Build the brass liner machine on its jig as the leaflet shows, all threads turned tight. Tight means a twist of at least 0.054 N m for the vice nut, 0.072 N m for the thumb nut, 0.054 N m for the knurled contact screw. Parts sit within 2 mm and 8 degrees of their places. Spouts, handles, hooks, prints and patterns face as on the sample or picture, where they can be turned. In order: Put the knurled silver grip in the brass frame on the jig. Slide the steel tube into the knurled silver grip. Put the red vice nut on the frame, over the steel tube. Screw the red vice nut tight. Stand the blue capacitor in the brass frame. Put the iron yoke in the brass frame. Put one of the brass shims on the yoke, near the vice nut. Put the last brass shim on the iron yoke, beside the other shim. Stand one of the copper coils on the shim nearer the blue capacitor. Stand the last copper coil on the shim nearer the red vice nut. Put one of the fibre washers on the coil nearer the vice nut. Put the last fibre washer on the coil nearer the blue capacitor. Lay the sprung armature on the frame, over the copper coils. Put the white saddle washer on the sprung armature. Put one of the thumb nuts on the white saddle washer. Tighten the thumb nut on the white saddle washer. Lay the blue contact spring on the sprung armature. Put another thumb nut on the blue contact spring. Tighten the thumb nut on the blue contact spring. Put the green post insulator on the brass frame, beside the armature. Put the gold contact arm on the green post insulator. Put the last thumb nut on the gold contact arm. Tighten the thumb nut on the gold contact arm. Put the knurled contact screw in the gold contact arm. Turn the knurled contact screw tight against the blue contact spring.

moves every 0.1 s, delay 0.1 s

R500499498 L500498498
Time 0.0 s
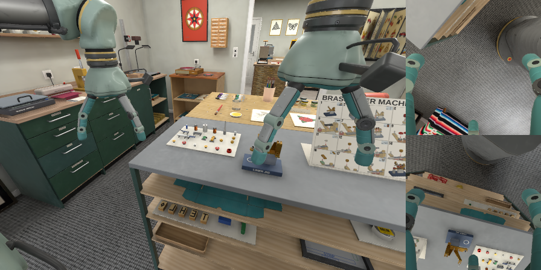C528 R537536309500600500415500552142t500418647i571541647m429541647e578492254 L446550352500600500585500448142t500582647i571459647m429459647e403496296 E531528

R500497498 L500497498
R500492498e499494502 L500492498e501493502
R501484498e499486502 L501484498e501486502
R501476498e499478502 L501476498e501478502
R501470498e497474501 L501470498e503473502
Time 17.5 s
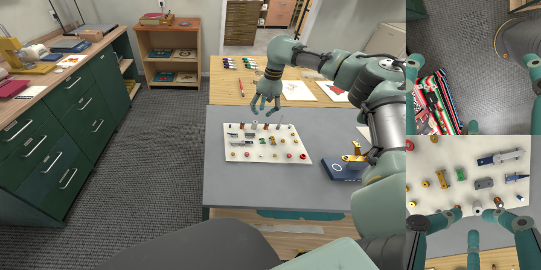C545 R561611393500600500429500571033t500474646i520512647m480512646e594547330 L370544271500600500595500530142t500582647i571459647m429459647e384490201 E482545

R499511508
R499512508
R499512509
R499513508
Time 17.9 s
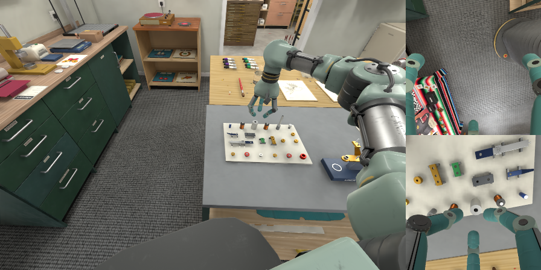C545 R561616397500600500429500571034t500475646i521513647m478513646e589551332 L370544270500600500595500530142t500582647i571459647m429459647e384490201 E482545

R499513506
R500513504
R500514502
R501514500
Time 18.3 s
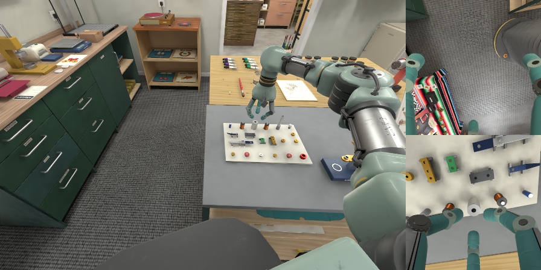C545 R561621399500600500429500571034t500475646i521513647m478513646e587553333 L370544270500600500595500530142t500582647i571459647m429459647e384490201 E482545

R501513499
R500508498
hold
hold
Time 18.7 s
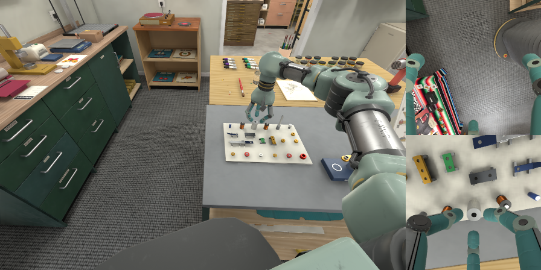C545 R561625399500600500429500571034t500475646i521513647m478513646e586556334 L370544270500600500595500530142t500582647i571459647m429459647e384490201 E482545

hold
R501499499
R500501499
R500504499
R499506498
R500506499
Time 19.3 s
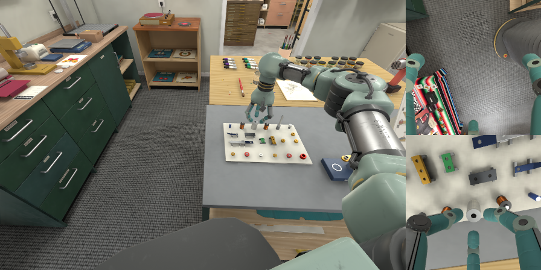C545 R561626399500600500429500571034t500475646i521513647m478513646e586557334 L370544270500600500595500530142t500582647i571459647m429459647e384490201 E482545

R500505499
R500505499
R500505498
R500506498
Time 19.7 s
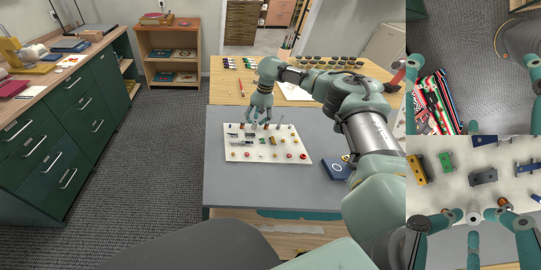C545 R561628399500600500429500571034t500475646i521513647m478513646e586558334 L370544270500600500595500530142t500582647i571459647m429459647e384490201 E482545

R500506498
R500506499
hold
R500501499
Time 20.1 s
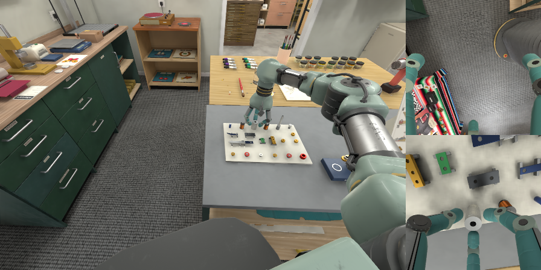C545 R560631399500600500429500571034t500475646i521513647m478513646e585560334 L370544270500600500595500530142t500582647i571459647m429459647e384490201 E482545

hold
hold
Rt500505500i495497500m504498500
hold
Rt500505500i495497500m504498500
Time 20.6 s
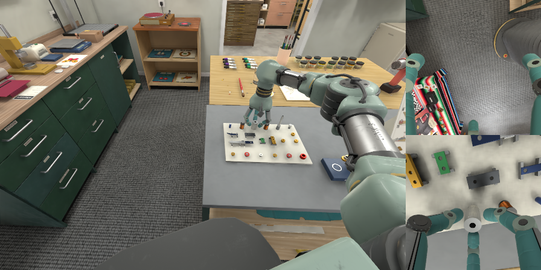C545 R560632399500600500429500571030t500477646i520512647m480512646e585560334 L370544270500600500595500530142t500582647i571459647m429459647e384490201 E482545

Rt500505500i495497499m504497500
Rt500505500i495497500m504497500
Rt500502500i495497500m504497500
Rt500503499i496497498m503498498
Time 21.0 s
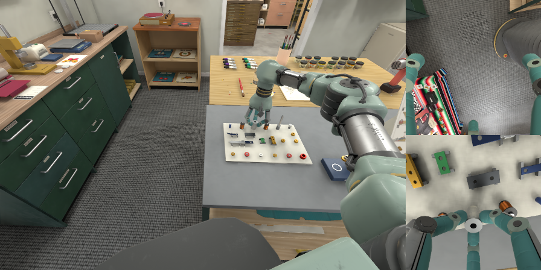C545 R560632399500600500429500571021t500482647i515509647m483510647e585560334 L370544270500600500595500530142t500582647i571459647m429459647e384490201 E482545

Rt500508496i490494494m510495495
Rt500513493i485491490m516492491
Rt500513493i484491490m516491491
Rt500512494
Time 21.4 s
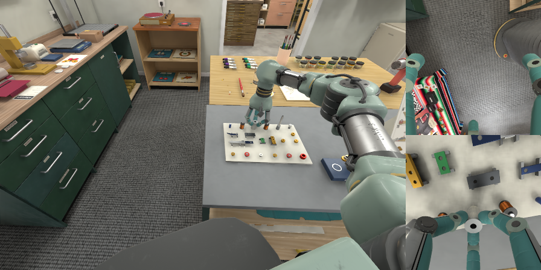C545 R560632399500600500429500571019t500483646i514508646m484509646e585560334 L370544270500600500595500530142t500582647i571459647m429459647e384490201 E482545

hold
hold
hold
R501488499
R502477497
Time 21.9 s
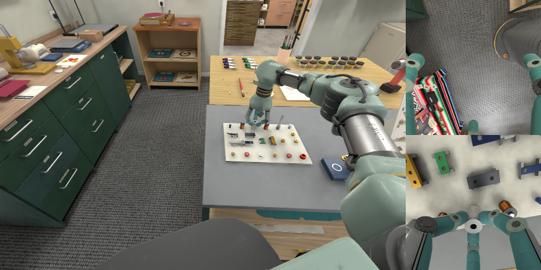C545 R560631399500600500429500571018t500483646i514508646m484509646e585559334 L370544270500600500595500530142t500582647i571459647m429459647e384490201 E482545

R509468486501500500500e519479492 Le500500504
R517467473501500499500
R528473459
R533481451501500498500
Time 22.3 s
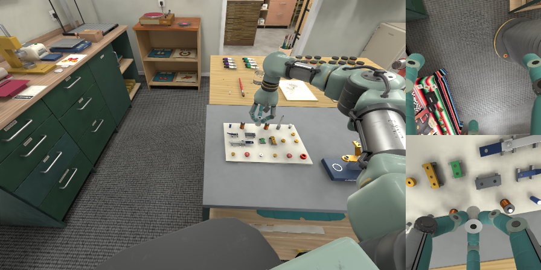C545 R565621392501600501429500570018t500483646i514508646m484509646e596552328 L370544270500600500595500530142t500582647i571459647m429459647e384490201 E482545

R536488447501500498500
R536490447501500498500
R536490448500500498500
R536491447500500498500
